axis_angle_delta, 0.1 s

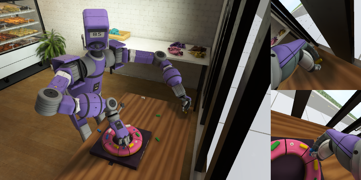R 462 -198 102, 4 2 -100, 95 -30 3, 7, tips 18 35 124, 25 58 125, 9 56 125, -10 44 55. L 558 377 47, -1 0 -100, -18 -98 0, 23, tips 15 -28 125, 24 -66 125, 6 -66 125, -10 -40 66. Base. Camera 924 -733 855, -51 69 -51, 79 61 3

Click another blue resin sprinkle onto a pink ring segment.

right position: 0.0 0.0 -0.8; rotation: 0.23 0.96 -0.14 0.4; gripper: 0.0; thumb: 0.0 2.7 -1.2; index: -0.2 -0.8 -0.3; middle: -0.5 -1.7 -0.9; ring: 0.0 0.0 0.0
left position: 0.1 0.9 -0.5; rotation: 0.30 -0.33 0.89 1.1; gripper: 2.3; thumb: 0.0 0.0 0.0; middle: 0.0 -0.1 0.0; ring: 0.0 0.0 0.0
base: 0.0 0.0 0.0
